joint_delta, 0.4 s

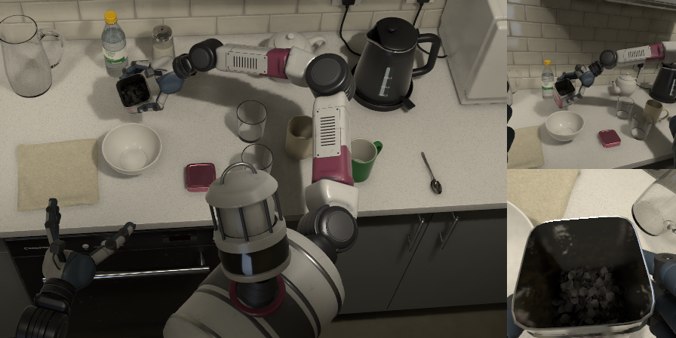R joints 121 55 48 82 -40 -29 11, 713 -329 137, 60 47 -64, 80 -38 47, 68, tips 0 -46 145, 23 39 147, 0 39 147, -23 39 147. L joints 145 78 64 144 -67 -10 93, 403 91 385, 43 -90 -7, -90 -44 2, 126, tips 0 76 145, 23 -74 147, 0 -74 147, -23 -74 147. Torso joints 216. Camera -253 515 1695, 32 -46 -83, -77 -63 5

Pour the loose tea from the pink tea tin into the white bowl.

R528475475537422531439485t500521497i500489499m500489499r500488499 L499501501500501499499500
